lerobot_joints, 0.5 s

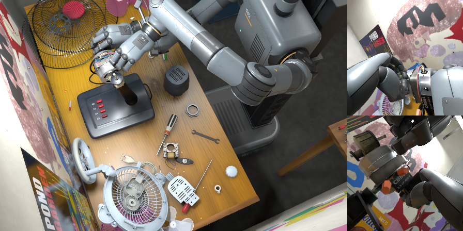R joints 33 12 -24 110 -27 -54 30, 678 -88 393, 84 -8 -54, 54 18 82, 0, tips 15 45 121, 24 50 124, 6 49 121, -14 43 56. L joints 122 44 -89 90 -120 92 -69, 627 14 435, 53 4 -85, -66 -60 -44, 0, tips 17 -38 107, 24 -51 109, 6 -44 71, -13 -41 64. Torso joints 594. Base. Camera 675 587 1384, -16 -35 -93, -94 33 4
{"right_j1.pos": 32.9, "right_j2.pos": 12.2, "right_j3.pos": -23.6, "right_j4.pos": 110.3, "right_j5.pos": -26.8, "right_j6.pos": -54.3, "right_j7.pos": 30.1, "right_grip.pos": 0, "right_thumb_x.pos": 15.1, "right_thumb_y.pos": 44.7, "right_thumb_z.pos": 121.4, "right_index_x.pos": 23.7, "right_index_y.pos": 49.8, "right_index_z.pos": 123.9, "right_middle_x.pos": 5.6, "right_middle_y.pos": 49.2, "right_middle_z.pos": 121.0, "right_ring_x.pos": -13.6, "right_ring_y.pos": 43.2, "right_ring_z.pos": 56.2, "left_j1.pos": 122.0, "left_j2.pos": 44.4, "left_j3.pos": -89.4, "left_j4.pos": 90.0, "left_j5.pos": -119.8, "left_j6.pos": 92.3, "left_j7.pos": -68.6, "left_grip.pos": 0, "left_thumb_x.pos": 17.2, "left_thumb_y.pos": -38.1, "left_thumb_z.pos": 107.4, "left_index_x.pos": 24.3, "left_index_y.pos": -51.1, "left_index_z.pos": 109.0, "left_middle_x.pos": 5.6, "left_middle_y.pos": -44.1, "left_middle_z.pos": 71.3, "left_ring_x.pos": -13.2, "left_ring_y.pos": -40.8, "left_ring_z.pos": 63.7, "t1.pos": 594.5, "forward.pos": 0.0, "left.pos": 0.0, "turn_left.pos": 0.0}

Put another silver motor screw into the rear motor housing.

{"right_j1.pos": 33.1, "right_j2.pos": 12.2, "right_j3.pos": -23.7, "right_j4.pos": 110.6, "right_j5.pos": -26.7, "right_j6.pos": -54.7, "right_j7.pos": 29.8, "right_grip.pos": 0, "right_thumb_x.pos": 21.5, "right_thumb_y.pos": 72.5, "right_thumb_z.pos": 105.9, "right_index_x.pos": 22.7, "right_index_y.pos": 31.9, "right_index_z.pos": 114.8, "right_middle_x.pos": 5.6, "right_middle_y.pos": 40.6, "right_middle_z.pos": 115.7, "right_ring_x.pos": -13.4, "right_ring_y.pos": 42.6, "right_ring_z.pos": 56.5, "left_j1.pos": 122.0, "left_j2.pos": 44.6, "left_j3.pos": -89.4, "left_j4.pos": 90.3, "left_j5.pos": -119.8, "left_j6.pos": 92.3, "left_j7.pos": -68.4, "left_grip.pos": 4, "left_thumb_x.pos": 17.6, "left_thumb_y.pos": -31.7, "left_thumb_z.pos": 107.4, "left_index_x.pos": 25.5, "left_index_y.pos": -60.9, "left_index_z.pos": 108.9, "left_middle_x.pos": 5.6, "left_middle_y.pos": -44.0, "left_middle_z.pos": 73.7, "left_ring_x.pos": -13.2, "left_ring_y.pos": -40.8, "left_ring_z.pos": 65.8, "t1.pos": 594.7, "forward.pos": -0.1, "left.pos": 0.0, "turn_left.pos": 0.0}
